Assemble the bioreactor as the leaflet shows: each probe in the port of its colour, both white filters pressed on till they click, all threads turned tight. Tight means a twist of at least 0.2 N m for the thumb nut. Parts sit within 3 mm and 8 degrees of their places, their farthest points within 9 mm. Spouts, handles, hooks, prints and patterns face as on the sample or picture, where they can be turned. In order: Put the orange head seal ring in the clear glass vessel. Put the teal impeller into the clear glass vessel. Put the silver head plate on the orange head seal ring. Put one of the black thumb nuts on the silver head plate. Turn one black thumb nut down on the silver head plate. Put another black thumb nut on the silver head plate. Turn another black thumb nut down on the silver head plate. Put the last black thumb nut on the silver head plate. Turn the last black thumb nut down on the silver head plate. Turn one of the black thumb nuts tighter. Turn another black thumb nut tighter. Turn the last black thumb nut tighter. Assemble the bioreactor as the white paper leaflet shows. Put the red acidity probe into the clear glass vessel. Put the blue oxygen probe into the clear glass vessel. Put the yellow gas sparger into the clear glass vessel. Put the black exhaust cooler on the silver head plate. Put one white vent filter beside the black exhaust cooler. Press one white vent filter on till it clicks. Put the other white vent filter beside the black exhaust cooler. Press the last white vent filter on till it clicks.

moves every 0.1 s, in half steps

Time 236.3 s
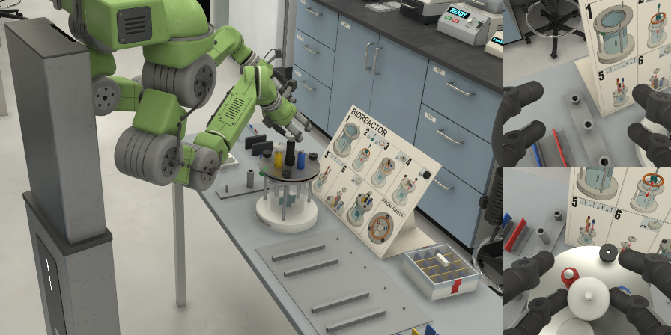C529 R530688644546574549572500431050t519467647i518533646m482524649r482478648e465666549 L528685695572569499499500400070t518543647i518457647m482457647r482543647e429665645

Rm500501500r500499500
Rt500498500i500502500m500501500
Rt500497500i500503500m500502500r500498500
Rt500496500i500504500m500502500r500498500
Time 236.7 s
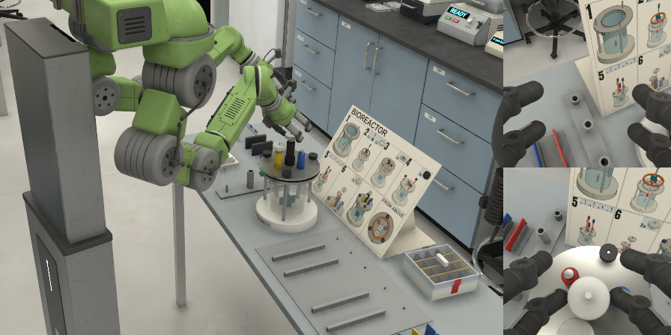C529 R530688644546574549572500431054t519465647i518535646m482527649r482475648e465666549 L528685695572569499499500400070t518543647i518457647m482457647r482543647e429665645

Rt500494500i500506500m500506499r500493499
Rt500497500i500504500m500509498r500490499
Rt500499500i500501500m500509498r500490499
Rt500503500i500498500m500505499
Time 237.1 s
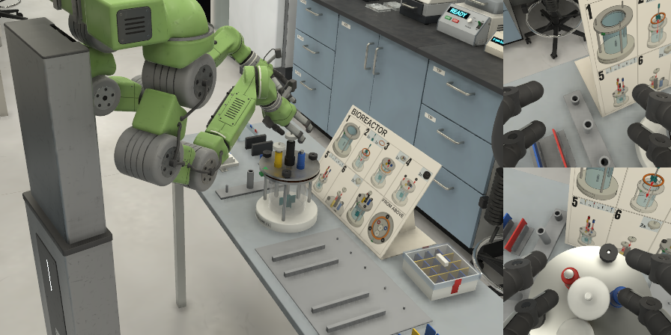C529 R530688644546574549572500431061t519461647i518538646m482535647r482466647e465666549 L528685695572569499499500400070t518543647i518457647m482457647r482543647e429665645

Ri500497500r500497499
Rt500503500
R499496497
R499488497
R499480497
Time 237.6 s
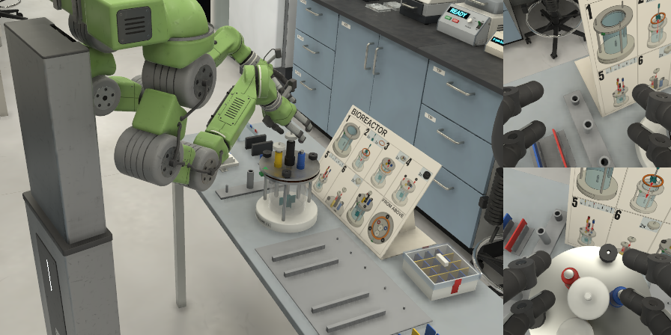C529 R530687644546574549572500431056t519464647i518536646m482536647r482464647e465666549 L528685695572569499499500400070t518543647i518457647m482457647r482543647e429665645

R498476499
R498478499
R499486497
hold
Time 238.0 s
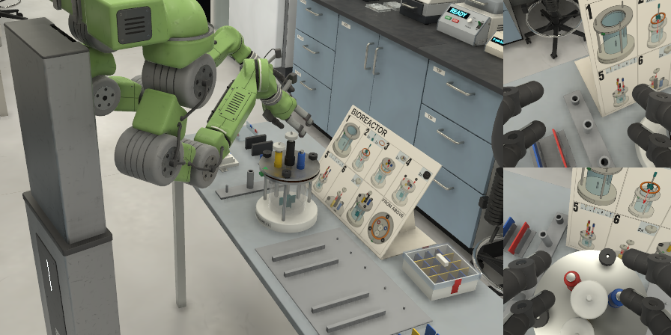C529 R530683644546574549572500431055t519464647i518536646m482536647r482464647e466664550 L528685695572569499499500400070t518543647i518457647m482457647r482543647e429665645

hold
hold
Rt500506500i500495500m500494500r500506500
Rt500511500i500489500m500488500r500511500
R500500500t500512500i500488500m500488500r500512500
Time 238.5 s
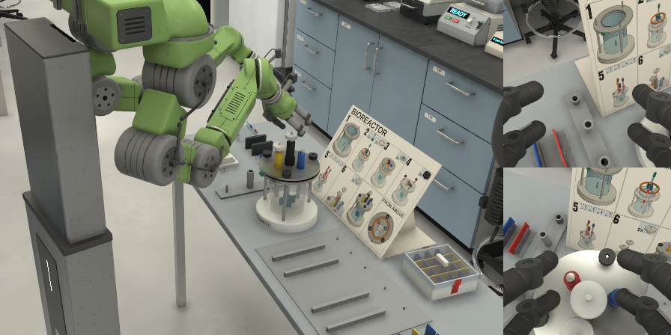C529 R530683644546574549572500431041t519472647i518529647m482529647r482471647e466664550 L528685695572569499499500400070t518543647i518457647m482457647r482543647e429665645

Rt500513500i500488500m500487500r500512500
R501500498t500511500i500488500m500488500r500512500
R499502496t500506500i500494500m500494500r500505500
Rt500504500i500495500m500495500r500505500
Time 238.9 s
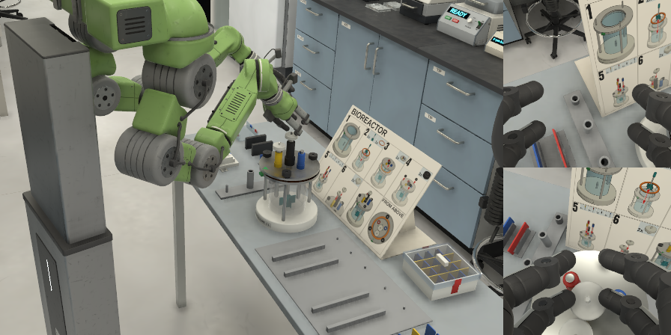C529 R530683644546574549572500431018t519484647i518518647m482517647r482482647e466664550 L528685695572569499499500400070t518543647i518457647m482457647r482543647e429665645

R499500497t500504499i500496499m500494498r500505499
R501500498t500510496i500486495m500484494r500515495
Rt500499500i500498500m500499500r500502500
R501502498t500497501
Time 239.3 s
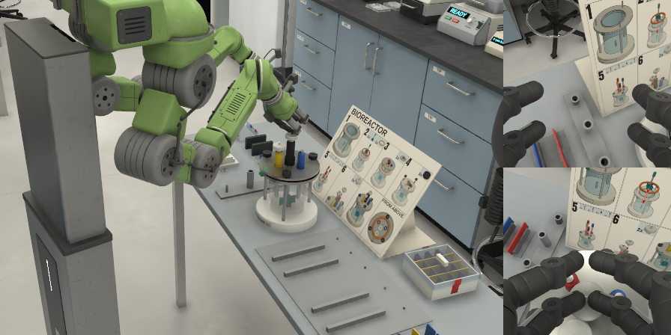C529 R531683643546574549572500431006t519489645i518511645m482509645r482489645e466664550 L528685695572569499499500400070t518543647i518457647m482457647r482543647e429665645

R499504497m500508503r500494503
R499510497m500504501r500497501
R499516497498500499500m500504501
R501522496r500497501
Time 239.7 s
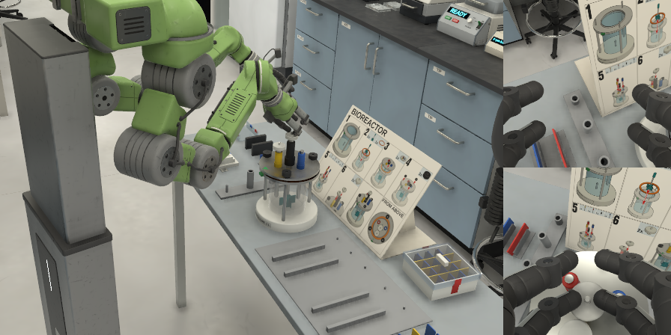C529 R531684644547574549572500431012t519486646i518514646m482513646r482487646e466665550 L528685695573569499499500400070t518543647i518457647m482457647r482543647e429665645

R501526496
R504532495m500504502
R504536495m500505502r500497502
R504536495r500496502
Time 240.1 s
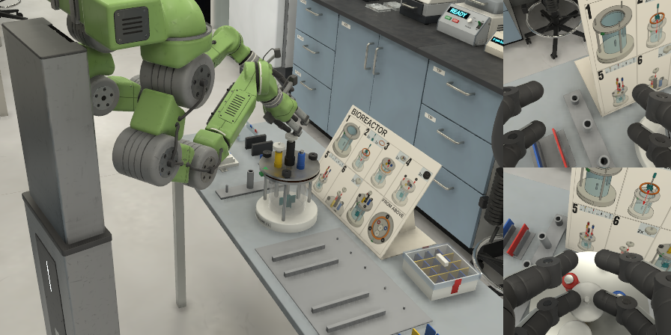C529 R531684644547573550572501431012t519486646i518514646m482513645r482487645e466665550 L528685695573569499499500400070t518543647i518457647m482457647r482543647e430665646

Rm500506503
hold
Rm500507504r500496503
R504534495
R501524496m500508504r500496503
R501514496r500495503
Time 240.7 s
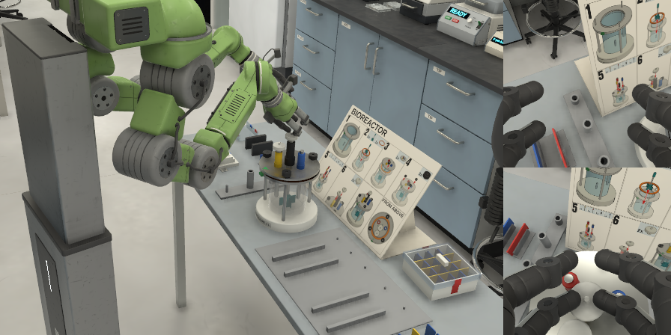C529 R531684644547574549572500431012t519486646i518514646m482512646r482487646e466665550 L528685695573569499499500400070t518543647i518457647m482457647r482543647e429665646

R501506498m500509504r500495503
R501498498m500509504
R501486498m500509503
R499474497r500496502
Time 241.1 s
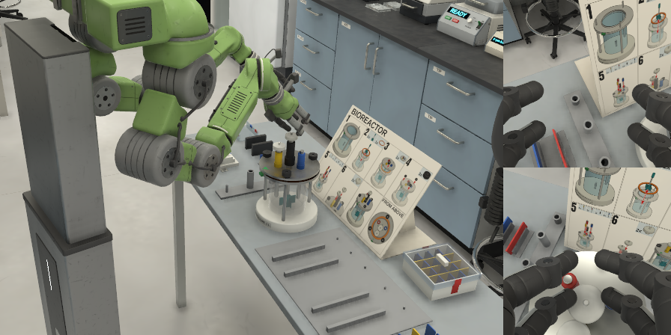C529 R531682644546575548572500431012t519486646i518514646m482520649r482482649e466664551 L529686695572569499499500400070t518543647i518457647m482457647r482543647e430665646

R497466497m500497498r500501499
R497470497m500494497r500503498
R499482497
Rm500497499
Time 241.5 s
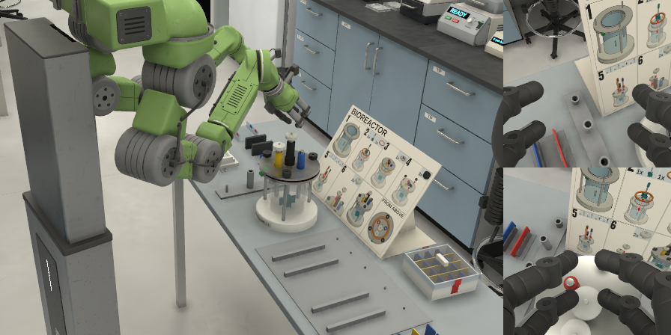C529 R531677643546574548572500431012t519486646i518514646m482516647r482485647e467662552 L528685695572569499499500400070t518543647i518457647m482457647r482543647e429665645

hold
Rm500499500
R499498497t500497500i500503500m500502500r500498500e499492497 Le500488500
R498486495t500491500i500509500m500508500r500492500e498492499
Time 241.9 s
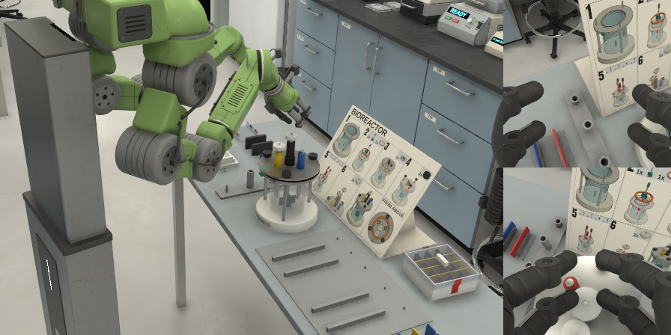C529 R531677643546575548572500431015t519484647i518515646m482516647r482484647e467662552 L528685695572569499498500400070t518543647i518457647m482457647r482543647e429665645

R495474490t500486500i500514500m500513500r500487500e502502505 Le500494500
R493470472500502500500t500483500i500517500m500517500r500483500
R491472452t500483500i500518500m500518500r500482500
R486484430500502500500t500485500i500516500m500516500r500484500
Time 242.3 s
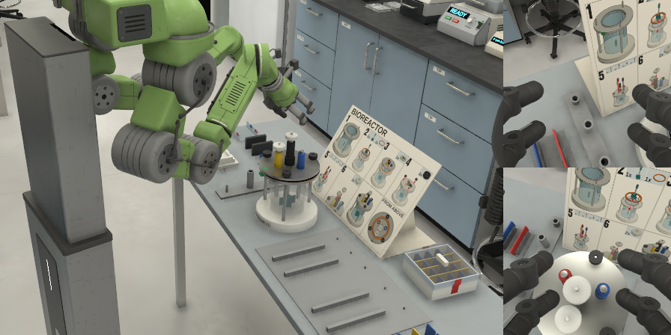C529 R530671637547574548572500430055t519464647i518535647m482535647r482465647e466662549 L528686695572569499498499400070t518543647i518457647m482457647r482543647e429664645

R481496415500502500500t500491500i500511500m500511500
R481500409500504500500
R481502413
R484502425
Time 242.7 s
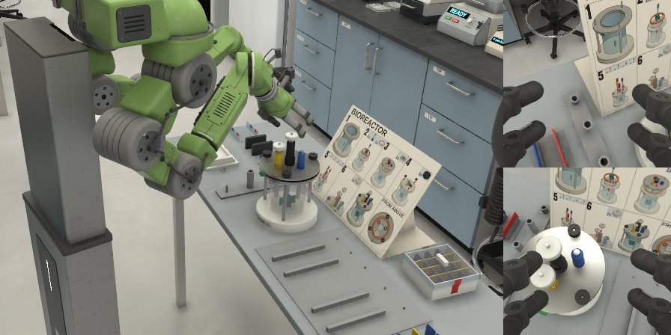C529 R526671618548574547570500429069t519457647i518543647m482543647r482458647e457662536 L528685695572569499498500400070t518543647i518457647m482457647r482543647e429664645

R487502439
R490502454498502499500
R492502468
R496500482
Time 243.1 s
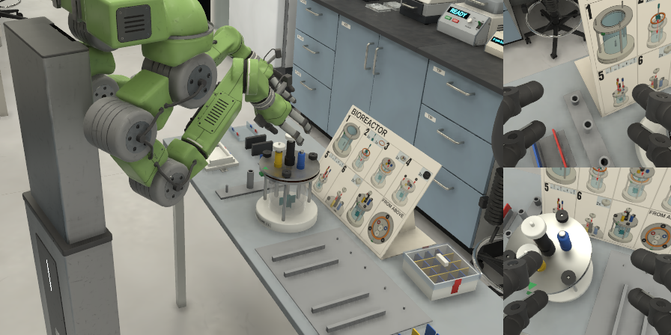C529 R524672610548574547570499428069t519457647i518543647m482543647r482458647e451662529 L528685695572569499499500400070t518543647i518457647m482457647r482543647e429664645

hold
hold
hold
hold
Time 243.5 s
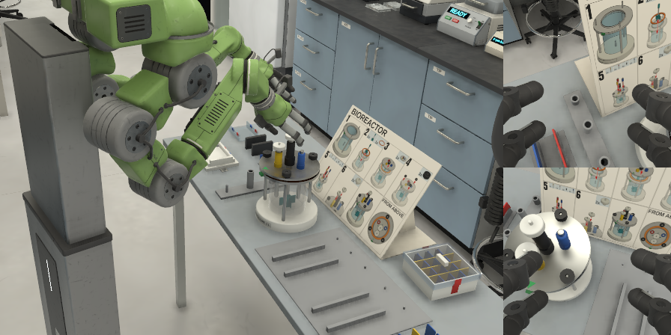C529 R524672609548574546570499428069t519457647i518543647m482543647r482458647e450663529 L528685695572569499499500400070t518543647i518457647m482457647r482543647e429664645

hold
hold
hold
hold
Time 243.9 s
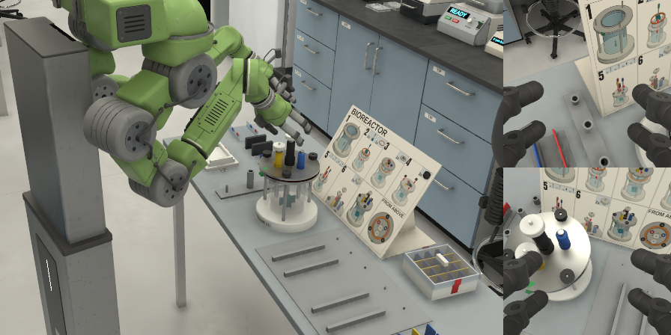C529 R524672609548574546570499428069t519457647i518543647m482543647r482458647e450663529 L528685695572569499499500400070t518543647i518457647m482457647r482543647e429664645

done
